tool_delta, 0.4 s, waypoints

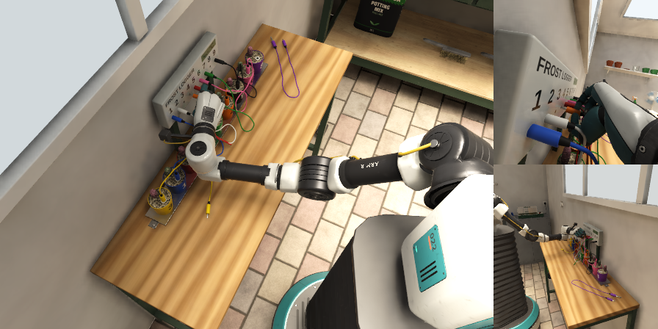R -141 874 744, -20 56 80, 34 -73 59, 0, tips 18 36 106, 19 56 108, 6 45 63, -11 43 55, -22 42 51. Base. Camera 1064, -1 86 51, 100 1 0

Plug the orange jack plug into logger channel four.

R504500496499517500500t501512494i502488493m500500499r500501499l500501499 B500500500
